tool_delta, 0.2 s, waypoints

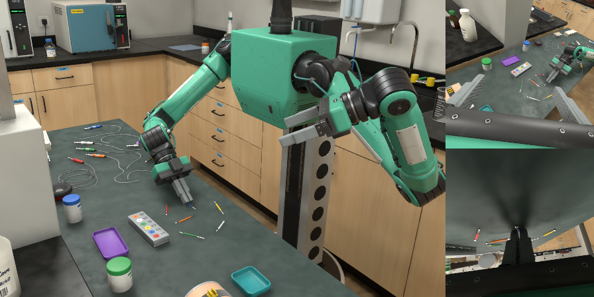R -101 600 1056, 48 64 -60, 78 0 62, 3. L 135 299 807, -88 44 19, 22 1 98, 110. Camera 615, 0 39 92, 100 0 0

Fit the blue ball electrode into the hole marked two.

R488496494499504492498 L500500500500500500500
